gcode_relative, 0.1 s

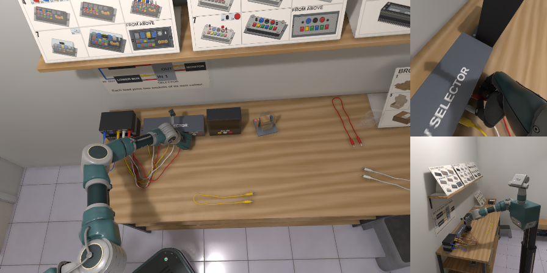R 436 -581 20, 44 19 -88, -54 -72 -43, 0, tips 12 37 105, 19 56 108, 7 45 62, -10 42 56, -22 42 51. Base. Camera -161 -434 1276, 38 -18 -91, -61 -79 -10

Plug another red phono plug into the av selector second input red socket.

G91 G1 X0.1 Y0.9 Z0.4
